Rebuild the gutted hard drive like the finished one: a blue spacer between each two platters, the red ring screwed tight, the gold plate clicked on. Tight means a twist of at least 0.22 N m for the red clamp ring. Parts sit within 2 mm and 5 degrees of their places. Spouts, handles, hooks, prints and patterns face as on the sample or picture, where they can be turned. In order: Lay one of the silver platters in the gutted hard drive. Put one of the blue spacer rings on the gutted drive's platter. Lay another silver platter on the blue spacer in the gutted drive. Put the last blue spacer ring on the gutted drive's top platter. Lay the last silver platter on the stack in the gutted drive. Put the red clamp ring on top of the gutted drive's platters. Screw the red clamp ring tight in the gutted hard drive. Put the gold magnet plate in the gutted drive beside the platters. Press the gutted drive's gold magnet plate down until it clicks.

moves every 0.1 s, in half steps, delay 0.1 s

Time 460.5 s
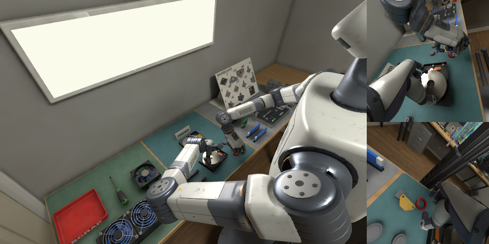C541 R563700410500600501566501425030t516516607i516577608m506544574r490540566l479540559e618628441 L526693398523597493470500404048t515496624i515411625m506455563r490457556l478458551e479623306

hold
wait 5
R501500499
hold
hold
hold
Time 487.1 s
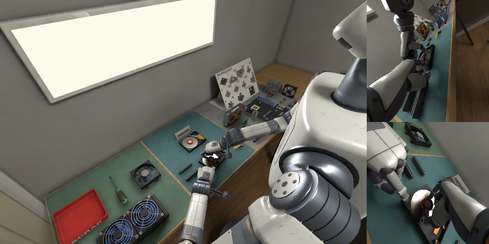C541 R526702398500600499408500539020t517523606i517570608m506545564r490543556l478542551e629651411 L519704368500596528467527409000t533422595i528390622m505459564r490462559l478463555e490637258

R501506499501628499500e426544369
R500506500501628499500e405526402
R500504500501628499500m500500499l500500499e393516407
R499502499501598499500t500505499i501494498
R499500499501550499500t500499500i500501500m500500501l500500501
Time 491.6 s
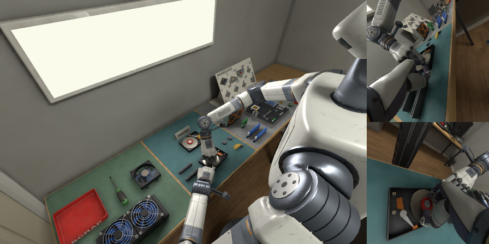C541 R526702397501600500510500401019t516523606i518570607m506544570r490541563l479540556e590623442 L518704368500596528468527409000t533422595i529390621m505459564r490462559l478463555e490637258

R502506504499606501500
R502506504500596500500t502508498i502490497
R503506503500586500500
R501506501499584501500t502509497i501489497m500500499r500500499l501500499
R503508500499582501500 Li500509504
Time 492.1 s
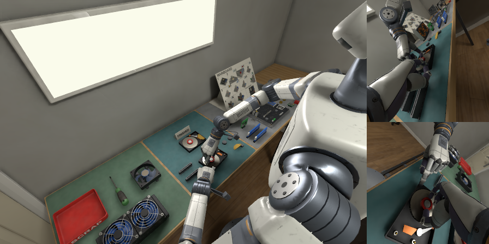C541 R526702398501600501430501428019t516523607i518570607m506544568r490541561l478540555e610623445 L518704368500596528468527409000t533422595i529390621m505459564r490462559l478463555e490637258

R503508497499582501500t502510496i501488496
R503510497500590500500
R501510499500600500500t503512496i502486495m500501499r500501499l500500499 Li500507503
R501510499499600501500 Li501507502
R501512499499590501500
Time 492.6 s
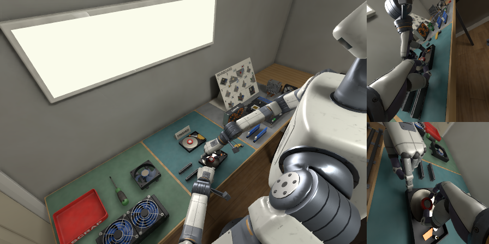C541 R526702398500600500400500495019t515523606i517570607m506544567r490541560l479540554e624637432 L519704368500596528467527409000t533422595i529390622m505459564r490462559l478463555e490637258

R500512500500584500500t504514495i503485494m500500499r500500499l500501499 Li500508502
R500512500501584499500 Li500507502
R500512500501584499500t505515495i503484494m500500499r500500499 Li501507502
R500510497500584500500 Li501507502
R499510499500584500500t506516494i501483493m500500499r500501499e462542401
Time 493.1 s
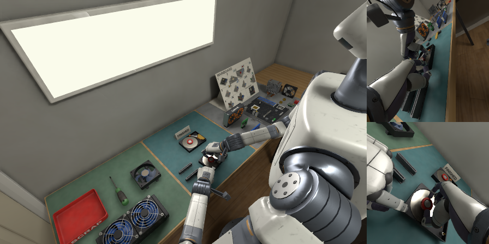C541 R526702398499600500422499563019t513523606i519570607m506544566r490542559l478541553e625653408 L519704368500596528468527409000t533422595i529390622m505459564r490462559l478463555e490637258

R499510499499582499500e452532408 Li501508502
R499510499499582499500t507517494i502481492m500500499l501500499e444526411
R500510500501580499500e442520415
R501510499501556499500t508519493m500500499r500500499 Li500508502
Ri503480491m500500499
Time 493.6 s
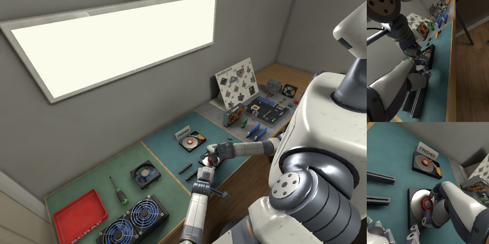C541 R526703398500600500480500598019t513523606i518570607m506544565r490543558l479541552e614661385 L518704368500596528468527409000t533422595i529390621m505459564r490462559l478463555e490637258

hold
Rt509520492i502479490m500501499r500501499l500501499 Li500509503
hold
R500508500t505512497i502488496r500500499 L497506494
R500502500t500501500i502498500m500499500r500499500l500499501 L497500494i500509503
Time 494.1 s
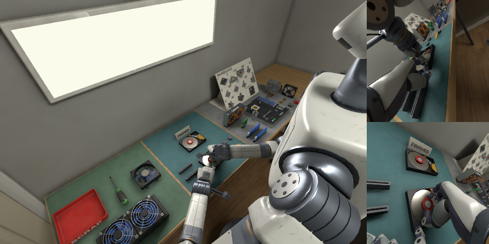C541 R526703398500600501490499599020t513523606i517570607m506545563r490543557l478542551e612662382 L518704368500596528468527409000t533422595i529390621m505459564r490462559l478463555e490637258

R500500500t499498500i501502500m500499501r500499501 L493488487
R500498500500504500500t498496500i501504500 L487474476496500502500i500508503
Rt498495500 L472464463
Rt501497500i500504500m500500503r500500502l501500502 L455460446i500495499
R500494500t503499500i498502500m500499506r500499504l500500503 L442462437i500492497
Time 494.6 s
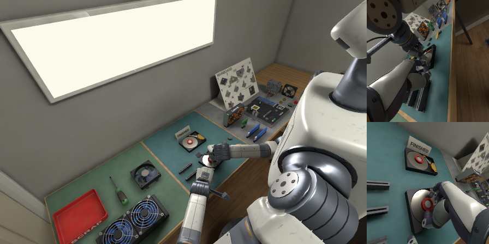C541 R526702398500600500491500600024t511520606i518573608m506544564r490542557l478541552e611662382 L516700364500597526467525409000t533422595i529399624m505459564r490462559l478463555e488633254

R500488500t504500500m500499507l500499503 L430458437i500492497
R503478503t503500500m500500506r500500504 L422452443
R510468510498496496500t502500500m500500504r500500503l500500502 L421452450
R527466520497488492500m500500503l500500502 L434458459
R551470537494478483500r500500502 L451468470
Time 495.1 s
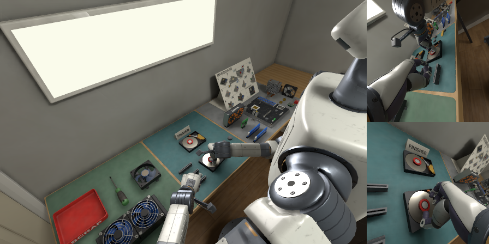C541 R527698398501600500491500600026t515518606i516575608m506544572r490542563l478540556e611662382 L498688349499597526467525409000t533422595i529390621m505459564r490462559l478463555e477610243

R571480548492470476500t501501500i500499500r500499503l501499503e556484566 L471480484
R582486559491464472500t501504500i501495499m500500499r500499501l501499501 L487490493
R587492560488462472500t500501500i500498500m500501500r500499501l501499502
R585494558487464473500t501505499i501495498m500500498r500500499l500500499
R578502552490472479500t501500500i500501500m500500501r500500501l500500501
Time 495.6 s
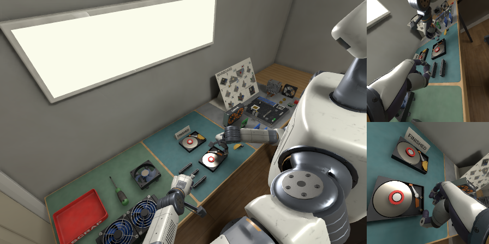C541 R545693410521598496466511593022t516521606i517572607m506544574r490540565l479539559e625657398 L491683344499597526467524409000t533422595i529390621m505459564r490462559l478463555e474600242

R568516545492480485500t500500501
R556530537495490490500t500498500
R549536533498496496500e550472520
R539536526
R527528518
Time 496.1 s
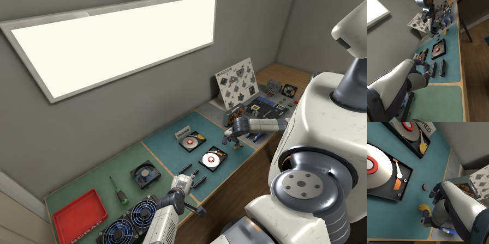C541 R562697421534594494454522586022t517521606i517573607m506543574r490540566l479539559e641649407 L491683344500597526467524409000t533422595i529390621m505459564r490462559l478463555e474600242

R516516509i500500501
R507506504t500500501
hold
hold
hold
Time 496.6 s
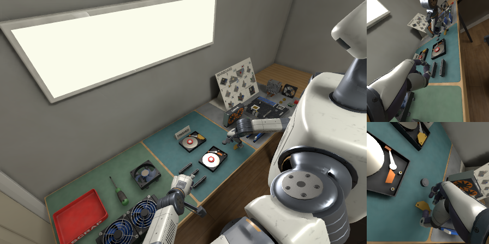C541 R566701424533594494454522586023t517521607i517573608m506544574r490540566l479539559e645646408 L491683344500597526467524409000t533422595i529390621m505459564r490462559l478463555e474600242

R501504499
R504510498
R507516498
R508520500
R508520500
R508516500t500505500i500495500
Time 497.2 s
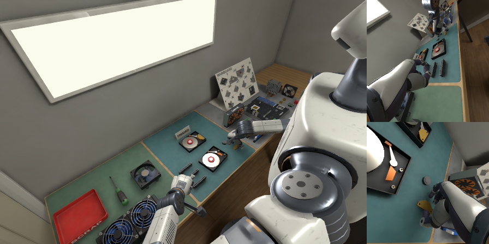C541 R568704423533594494454522586023t517521607i517573608m506544574r490540566l479539559e646646407 L491684344500597526467524409000t533422595i529390621m505459564r490462559l478463555e474600242

R506510500
R503506500i500495500
Rt500503500i500495500
Ri500495500
Ri501495500
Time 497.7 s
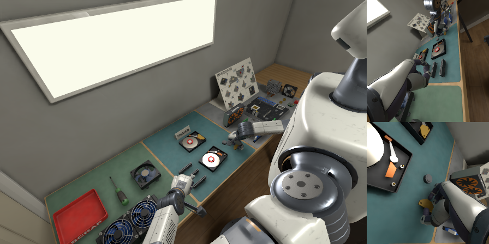C541 R569706423533594494454521586014t517526607i517566608m506544574r490540566l479539559e647646407 L491684344500597526467524409000t533422595i529390621m505459564r490462559l478463555e474600242

Rt500498500i501495500
Rt501502498i501496498m500500499r500500499
Rt500503498m500500497r500500497l500500498
Rt500507498i500496498
Rt500506498m500500497r500500497l501500497
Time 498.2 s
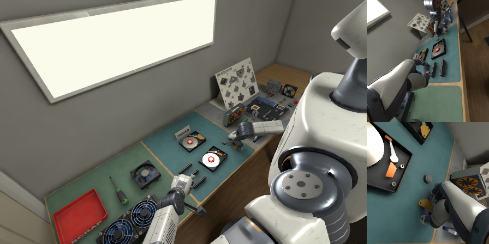C541 R569706423533594494454522586013t517526607i518564608m506544573r490540565l479539559e647646407 L491684344500597526467524409000t533422595i529390621m505459564r490462559l478463555e474600242

Ri501493498m500500497r500500497
Rt501506498i502492497m500500497l501501498
R499498501
R499494501t501507497i502491496m500500497r499501498l500501498
R496482502
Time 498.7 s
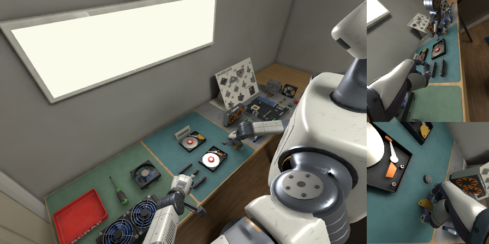C541 R569706423533594494454522586012t518527607i518564609m506544569r490540561l479540555e647646407 L491684344499597526467524409000t533422595i529390621m505459564r490462559l478463555e474600242

R494470500t500509496i501490495r500501498l500500498
R489462497497490500500m500501498r500501498l500501498
R486462495493478504500t500510495i501489494r500501498
R479472491489460509500
R476486485488446513500t500512494i502488494m500500498r500501498l500500499
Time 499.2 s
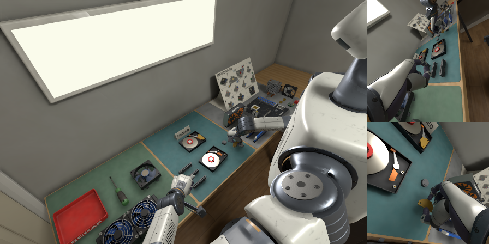C541 R566698423532595495445523580013t518527608i518564609m506545565r490542558l479541553e647645409 L491684344500597526467524409000t533422595i529390621m505459564r490462559l478463555e474600242

R471494481485438516500e523452552
R470498480482434516500
R467498483482432516500
R467498483485432516500
R468498481488432516500
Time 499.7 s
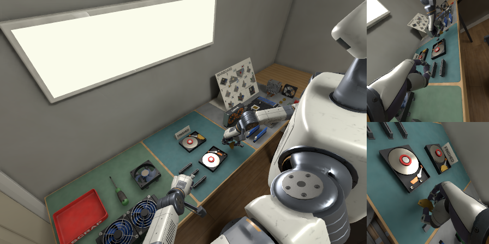C541 R558697418522597497409522535012t518527608i518564609m506544563r490543557l478541552e651634422 L491684344499597526467524409000t533422595i529390621m505459564r490462559l478463555e474600242

R468498481491430516500
R468498481491430516500
R468500484491430516500m500501499r500501499l500501499
R467502483492430514500
R467504483495430514500
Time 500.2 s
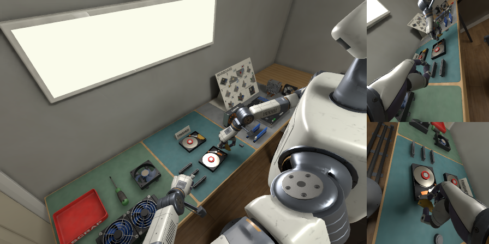C541 R550696413511599499404510474013t518527608i518564609m506545563r490543556l478542551e646625434 L491684344499597526467524409000t533422595i529390621m505459564r490462559l478463555e474600242

R467510483496432513500
R470514485496438513500
R477512486499452510500
R484508491499466507500
R493504496500482503500
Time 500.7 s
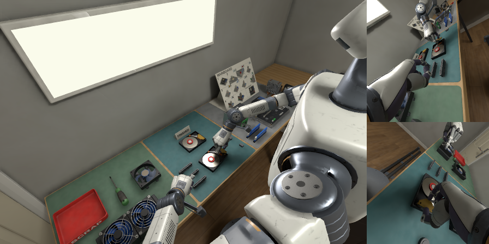C541 R542699409501600500428500430013t518527608i518564609m506545563r490544556l478542551e635626438 L491684344500597526467524409000t533422595i529390621m505459564r490462559l478463555e474600242

hold
R500500500
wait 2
R499502499499500499500
R499506499498498496500
R500510497498498493500
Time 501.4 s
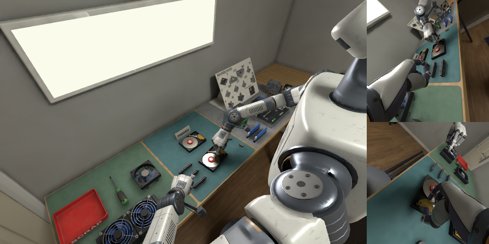C541 R541699409501600499432500427013t518527608i518564609m506545563r490544556l478542551e632628438 L491684344500597526467524409000t533422595i529390621m505459564r490462559l478463555e474600242

R500514497498498493500
R500512500
R500508500t500509496i502491496
R500504500t500503499i501497499
Rt500499500i500501500
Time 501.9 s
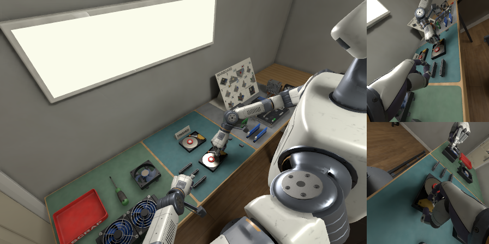C541 R541702409504600498433502426013t518527608i518564609m506545563r490544556l478542551e630629437 L491684344500597526467524409000t533422595i529390621m505459564r490462559l478463555e474600242

Rt500496500i499503500
Rt500494501i499506500
Rt499493500i498509499m500499505r500498503l501498502
Rt499497499i499507499m500498507r500499503l500499503
Ri499504499m500499508r500499505l501498506
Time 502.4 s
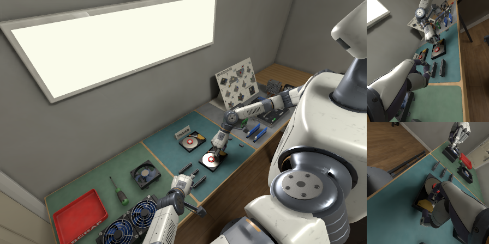C541 R541702409504600498433502426023t517520608i517571608m506545565r490542557l478541552e630629437 L491684344500597526467524409000t533422595i529390621m505459564r490462559l478463555e474600242

Ri500501500m500499507r500499503l500499503
Rr500497504l501498503
Rm500500503r500498504l501499503
Rr500499504
Rr500500502
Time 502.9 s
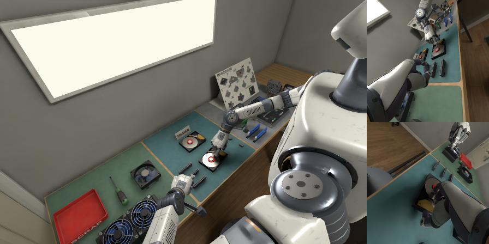C541 R541702409504600498433502426023t516520607i517573608m506543574r490540564l479539558e630629437 L491684344500597526467524409000t533422595i529390621m505459564r490462559l478463555e474600242

R500492500r500500502l500500501
R500484500
R500470500
R500462500
R500466500
